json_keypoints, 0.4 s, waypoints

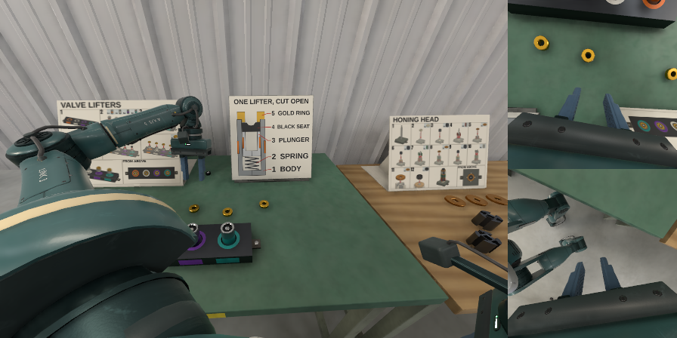R 289 -100 66, 0 1 -100, 99 -17 0, 30. L 298 502 66, -24 -17 -95, -58 82 0, 42. Base. Head 42 33. Camera 96 59 385, 62 56 -54, 67 -74 0
{"right": {"points": [288.7, -100.9, 185.9, 264.6, -95.5, 65.8, 313.7, -104.0, 65.9]}, "left": {"points": [326.8, 522.8, 181.0, 279.9, 527.3, 66.3, 315.8, 476.4, 66.5]}, "base": [0.0, 0.0, 0.000], "head": [0.731, 0.576]}

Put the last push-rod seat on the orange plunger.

{"right": {"points": [288.9, -100.8, 185.7, 264.7, -95.5, 65.7, 313.8, -104.0, 65.8]}, "left": {"points": [414.2, 575.8, 165.7, 372.0, 591.2, 50.2, 398.3, 534.8, 49.8]}, "base": [-0.1, -0.1, 0.000]}
